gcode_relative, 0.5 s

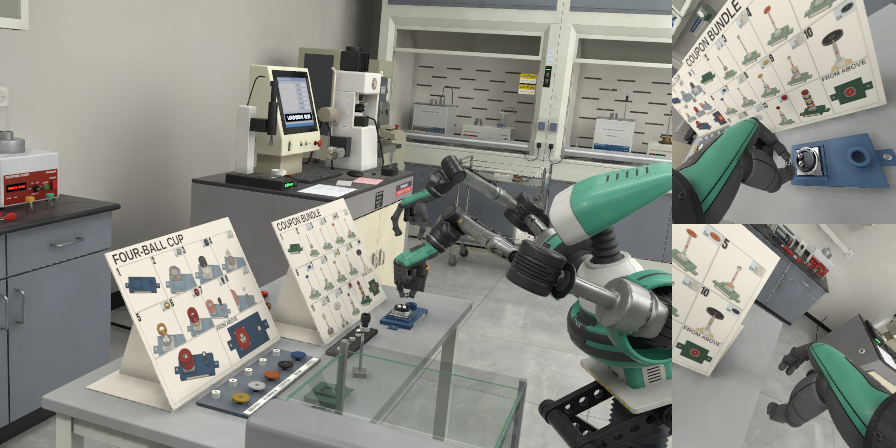R 498 -413 172, 1 0 -100, 81 -59 1, 51, tips 15 14 125, 24 79 126, 7 80 126, -10 40 66, -21 39 60. L 557 -131 83, 1 0 -100, -100 9 -1, 2, tips 15 -33 124, 16 -56 126, 7 -45 65, -10 -42 58, -22 -41 53. Base. Camera 969 1602 612, -13 -97 -20, -99 11 7

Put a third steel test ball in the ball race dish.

T1 G91 G1 X0.0 Y0.0 Z0.0 A0.0 B0.0 C0.0 S50.4
T2 G91 G1 X-0.1 Y-16.7 Z-13.3 A0.2 B0.1 C-12.1 S0.0
